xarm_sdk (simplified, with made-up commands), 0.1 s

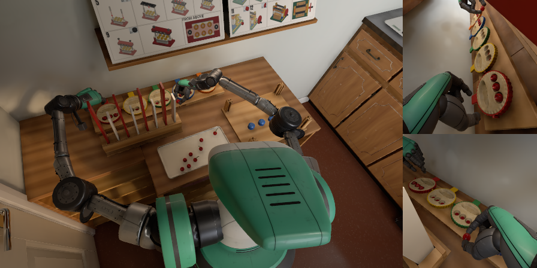R 648 83 87, -22 38 -90, 88 48 -1, 5, tips 15 33 124, 16 62 125, 7 44 65, -10 42 57, -22 41 52. L 678 441 83, 39 6 -92, -47 87 -14, 23, tips 15 -20 125, 15 -73 126, 6 -44 74, -10 -40 66, -21 -40 59. Base. Camera -6 211 923, 47 -20 -86, -24 -97 9
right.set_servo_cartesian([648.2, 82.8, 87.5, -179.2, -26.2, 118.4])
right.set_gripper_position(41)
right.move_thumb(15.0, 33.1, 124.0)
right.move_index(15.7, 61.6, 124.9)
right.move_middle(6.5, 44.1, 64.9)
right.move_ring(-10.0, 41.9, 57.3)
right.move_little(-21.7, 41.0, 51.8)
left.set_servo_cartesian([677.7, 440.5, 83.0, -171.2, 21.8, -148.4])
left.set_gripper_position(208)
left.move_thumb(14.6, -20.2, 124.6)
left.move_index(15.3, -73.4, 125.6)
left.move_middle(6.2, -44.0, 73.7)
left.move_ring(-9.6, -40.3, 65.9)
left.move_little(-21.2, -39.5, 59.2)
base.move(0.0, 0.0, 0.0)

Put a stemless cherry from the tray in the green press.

right.set_servo_cartesian([670.1, 104.8, 82.9, -179.5, -25.8, 109.0])
right.set_gripper_position(0)
right.move_thumb(15.4, 39.8, 122.1)
right.move_index(16.5, 55.5, 123.2)
right.move_middle(6.5, 44.1, 64.8)
right.move_ring(-10.5, 41.3, 57.7)
right.move_little(-21.3, 41.0, 51.7)
left.set_servo_cartesian([688.6, 433.1, 81.2, -173.4, 28.2, -154.8])
left.move_thumb(14.8, -20.0, 124.6)
left.move_index(14.4, -72.9, 125.5)
left.move_middle(6.2, -44.0, 73.8)
left.move_little(-21.0, -39.5, 59.3)
base.move(-0.1, 0.0, 0.0)
